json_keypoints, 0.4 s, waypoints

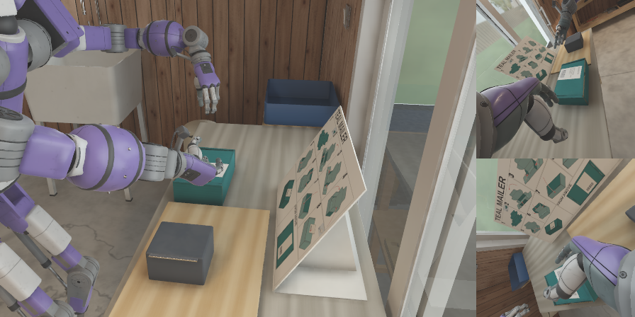R 533 10 191, 1 100 0, 66 -1 -75, 37, tips 14 11 124, 15 82 126, 7 43 74, -10 40 66. L 460 366 171, 0 0 -100, -54 84 0, 57, tips 15 -11 124, 24 -83 125, 6 -83 125, -10 -40 66. Base. Camera 700 -872 646, -9 88 -47, 99 11 1
{"right": {"points": [531.5, -110.1, 192.0, 514.1, 10.2, 212.9, 551.9, 9.5, 170.0], "thumb": [14.5, 10.8, 124.4], "index": [14.9, 82.5, 125.6], "middle": [6.6, 43.4, 74.1], "ring": [-10.1, 40.4, 65.6]}, "left": {"points": [459.8, 365.7, 291.3, 438.7, 398.4, 171.3, 480.6, 333.4, 171.2], "thumb": [14.9, -10.6, 124.4], "index": [23.9, -82.9, 125.2], "middle": [6.0, -83.0, 125.2], "ring": [-10.1, -40.3, 65.9]}, "base": [0.0, 0.0, 0.000]}

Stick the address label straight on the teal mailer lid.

{"done": true}
